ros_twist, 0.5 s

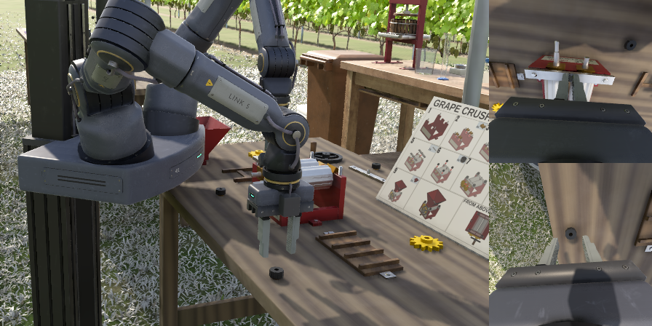R 461 -298 61, -1 0 -100, 78 63 0, 44. L 367 30 134, -1 0 -100, -63 77 0, 7. Base. Camera 678 -1339 519, -25 93 -27, 96 27 4

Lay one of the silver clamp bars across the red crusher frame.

right_twist: {linear: {x: 0.000, y: 0.000, z: 0.000}, angular: {x: 0.00, y: 0.00, z: 0.00}}
right_gripper: {position: 0.044}
left_twist: {linear: {x: 0.000, y: -0.001, z: -0.015}, angular: {x: 0.00, y: 0.00, z: 0.00}}
left_gripper: {position: 0.000}
cmd_vel: {linear: {x: 0.000, y: 0.000}, angular: {z: 0.000}}
